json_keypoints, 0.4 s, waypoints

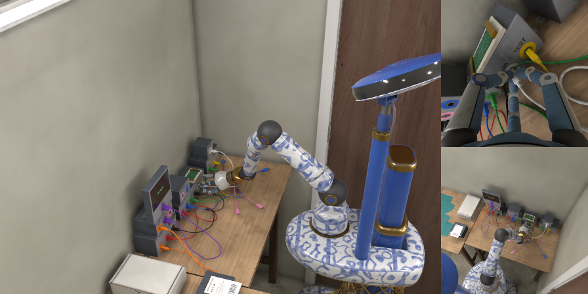R 637 -198 878, 86 -13 -49, -50 -4 -86, 8, tips 0 -10 144, 12 5 145, -11 5 145. Base. Camera 140 1453 2189, 20 -82 -54, -98 -21 -4
{"arm": {"points": [533.7, -181.4, 937.1, 643.8, -197.0, 889.8, 629.6, -198.1, 865.6], "thumb": [0.0, -10.1, 143.9], "index": [12.4, 5.5, 144.9], "middle": [-11.4, 5.1, 145.0]}, "base": [0.0, 0.0, 0.000]}

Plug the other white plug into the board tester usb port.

{"arm": {"points": [534.1, -180.4, 936.3, 642.2, -196.1, 885.6, 632.1, -196.9, 868.3], "thumb": [0.0, -5.2, 141.7], "index": [0.5, 0.2, 138.9], "middle": [0.8, -0.8, 138.9]}, "base": [0.2, -0.1, 0.000]}
